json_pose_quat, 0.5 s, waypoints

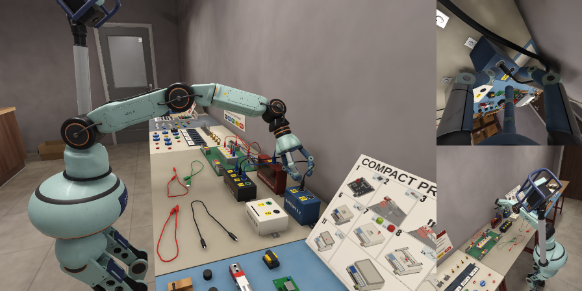R 701 -301 137, 16 -58 -80, 22 -77 60, 37, tips 0 -26 147, 24 13 147, -23 13 147. Base. Camera 236 -915 499, 25 91 -33, 96 -27 -1
{"arm": {"position": [0.701, -0.301, 0.137], "rotation": [0.312, 0.940, 0.130, 0.044], "gripper": 0.037, "thumb": [0.000, -0.026, 0.147], "index": [0.024, 0.013, 0.147], "middle": [-0.023, 0.013, 0.147]}, "base": [0.000, 0.000, 0.000]}

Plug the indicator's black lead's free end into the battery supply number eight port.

{"arm": {"position": [0.704, -0.305, 0.131], "rotation": [0.312, 0.940, 0.131, 0.041], "index": [0.022, 0.013, 0.147]}}
